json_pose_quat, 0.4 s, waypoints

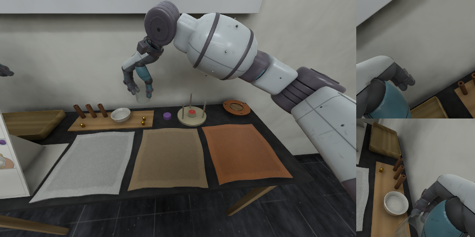R 711 107 168, 1 0 -100, 52 85 1, 51, tips 22 20 153, 30 92 155, 5 92 154. L 659 558 259, 0 0 -100, -100 0 0, 119, tips 21 13 152, 30 -130 154, 6 -130 154. Base. Head -5 42. Camera 262 -7 413, 74 -6 -67, -9 -100 0
{"right": {"position": [0.711, 0.107, 0.168], "rotation": [0.003, 0.270, 0.963, 0.003], "gripper": 0.051, "thumb": [0.022, 0.020, 0.153], "index": [0.030, 0.092, 0.155], "middle": [0.005, 0.092, 0.154]}, "left": {"position": [0.659, 0.558, 0.259], "rotation": [0.000, 0.707, -0.707, 0.001], "gripper": 0.119, "thumb": [0.021, 0.013, 0.152], "index": [0.030, -0.130, 0.154], "middle": [0.006, -0.130, 0.154]}, "base": [0.000, 0.000, 0.000], "head": [-0.087, 0.733]}

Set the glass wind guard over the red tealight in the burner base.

{"right": {"position": [0.721, -0.044, 0.182], "rotation": [0.003, 0.384, 0.923, -0.001], "gripper": 0.037, "thumb": [0.022, 0.031, 0.152], "index": [0.030, 0.085, 0.154], "middle": [0.005, 0.089, 0.154]}, "left": {"position": [0.659, 0.557, 0.259], "rotation": [0.000, 0.707, -0.707, 0.000]}}
